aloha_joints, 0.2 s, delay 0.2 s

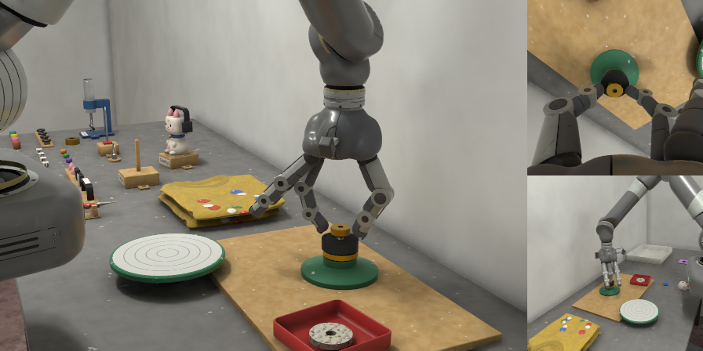R joints 39 36 39 111 -45 51 -115, 564 -63 98, 0 1 -100, -49 87 1, 37, tips 0 -32 176, 30 124 157, 0 29 178, -30 125 157. Torso joints 755. Camera -114 -771 453, 58 77 -28, 80 -60 -1
[0.674, 0.636, 0.675, 1.931, -0.787, 0.896, -2.009, 0.24, 0.000, -0.032, 0.176, 0.030, 0.124, 0.157, 0.000, 0.029, 0.178, -0.030, 0.125, 0.157, 0.755]

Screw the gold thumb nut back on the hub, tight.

[0.869, 0.776, 0.956, 1.929, -1.104, 1.048, -2.657, 0.24, 0.000, -0.031, 0.176, 0.030, 0.125, 0.157, 0.000, 0.029, 0.178, -0.030, 0.124, 0.158, 0.755]
